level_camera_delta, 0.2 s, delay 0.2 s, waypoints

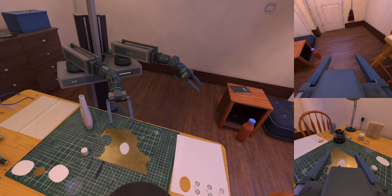R -85 468 466, 27 38 -88, -96 0 -29, 80. L 376 505 838, 74 54 -40, -47 0 -88, 80. Camera 603, 3 59 80, 100 -6 0

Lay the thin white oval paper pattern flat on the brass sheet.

done
